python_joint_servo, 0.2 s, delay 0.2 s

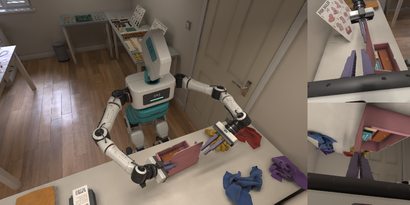R joints 87 38 -85 63 -38 76 -78, 561 -92 156, -10 84 -54, -99 -12 0, 7. L joints 98 30 -82 55 -43 77 -62, 602 59 262, 2 -82 -58, -100 -2 0, 16. Torso joints 272. Base. Camera 895 -398 1054, -65 32 -69, 43 90 2
right.servo_j([1.523, 0.663, -1.482, 1.102, -0.660, 1.326, -1.369])
right.gripper.move(0.007)
left.servo_j([1.711, 0.519, -1.424, 0.962, -0.754, 1.348, -1.087])
left.gripper.move(0.016)
torso.move(0.272)
base.move(0.000, 0.000, 0.000)

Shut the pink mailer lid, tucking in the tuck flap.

right.servo_j([1.521, 0.662, -1.481, 1.099, -0.660, 1.331, -1.376])
right.gripper.move(0.000)
left.servo_j([1.737, 0.499, -1.467, 0.998, -0.743, 1.304, -1.052])
torso.move(0.273)
